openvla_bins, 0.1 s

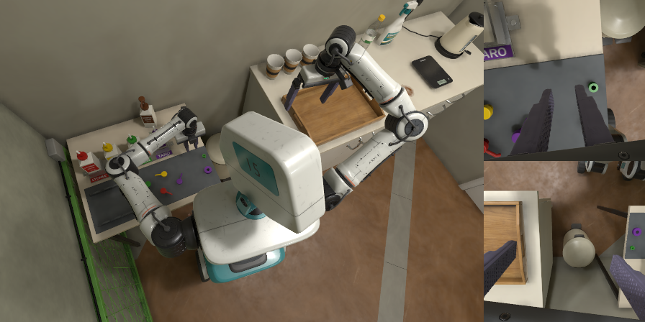R 221 -204 889, -12 39 92, -95 23 -22, 128. L -240 -65 1223, -12 39 91, 89 -36 27, 30. Base. Camera 1231, 12 -39 -91

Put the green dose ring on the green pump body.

128 128 128 128 128 128 255 139 132 139 128 128 128 60 128 128 128
